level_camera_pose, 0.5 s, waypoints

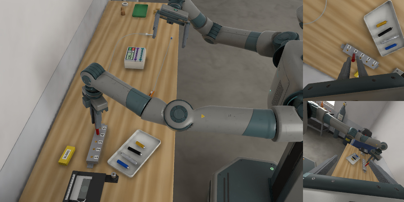R 87 688 1158, -15 39 -91, -94 -33 2, 128. L -220 913 864, -7 100 3, 57 6 -82, 22. Camera 1007, 1 67 74, 100 -1 0
R522672539485539409406467502128 L445728466493600503557506418022

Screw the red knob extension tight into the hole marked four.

L445728466493600502596506527022
